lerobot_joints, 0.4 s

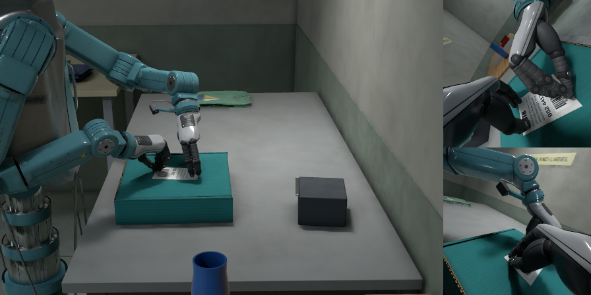R joints -26 3 -13 138 17 -48 6, 335 -79 83, 24 47 -85, 94 10 32, 0, tips 15 41 124, 21 50 125, 5 49 125. L joints 59 6 -72 84 65 -58 -33, 421 -123 83, 13 -7 -99, 12 99 -6, 37, tips 15 -21 125, 21 -72 125, 4 -73 125. Torso joints 332. Base. Camera 121 -1550 681, 24 91 -35, 97 -26 -1
{"right_j1.pos": -25.5, "right_j2.pos": 3.4, "right_j3.pos": -13.1, "right_j4.pos": 137.6, "right_j5.pos": 16.7, "right_j6.pos": -48.4, "right_j7.pos": 5.5, "right_grip.pos": 0, "right_thumb_x.pos": 14.8, "right_thumb_y.pos": 40.7, "right_thumb_z.pos": 123.8, "right_index_x.pos": 21.4, "right_index_y.pos": 50.5, "right_index_z.pos": 125.4, "right_middle_x.pos": 4.7, "right_middle_y.pos": 49.5, "right_middle_z.pos": 124.6, "left_j1.pos": 58.7, "left_j2.pos": 6.2, "left_j3.pos": -71.9, "left_j4.pos": 84.4, "left_j5.pos": 64.9, "left_j6.pos": -58.4, "left_j7.pos": -33.0, "left_grip.pos": 38, "left_thumb_x.pos": 15.1, "left_thumb_y.pos": -20.6, "left_thumb_z.pos": 124.6, "left_index_x.pos": 20.8, "left_index_y.pos": -71.9, "left_index_z.pos": 125.2, "left_middle_x.pos": 4.3, "left_middle_y.pos": -72.6, "left_middle_z.pos": 125.3, "t1.pos": 332.2, "forward.pos": 0.0, "left.pos": 0.0, "turn_left.pos": 0.0}

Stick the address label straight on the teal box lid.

{"right_j1.pos": -24.9, "right_j2.pos": 7.9, "right_j3.pos": -14.2, "right_j4.pos": 138.0, "right_j5.pos": 15.5, "right_j6.pos": -47.3, "right_j7.pos": 10.7, "right_grip.pos": 0, "right_thumb_x.pos": 14.9, "right_thumb_y.pos": 43.7, "right_thumb_z.pos": 122.8, "right_index_x.pos": 21.1, "right_index_y.pos": 47.9, "right_index_z.pos": 124.4, "right_middle_x.pos": 4.7, "right_middle_y.pos": 49.2, "right_middle_z.pos": 124.6, "left_j1.pos": 58.2, "left_j2.pos": 6.6, "left_j3.pos": -72.0, "left_j4.pos": 85.3, "left_j5.pos": 62.9, "left_j6.pos": -58.0, "left_j7.pos": -30.3, "left_grip.pos": 38, "left_thumb_x.pos": 16.7, "left_thumb_y.pos": -21.3, "left_thumb_z.pos": 125.0, "left_index_x.pos": 20.8, "left_index_y.pos": -71.9, "left_index_z.pos": 125.2, "left_middle_x.pos": 4.3, "left_middle_y.pos": -72.5, "left_middle_z.pos": 125.3, "t1.pos": 331.4, "forward.pos": -0.1, "left.pos": 0.0, "turn_left.pos": 0.0}
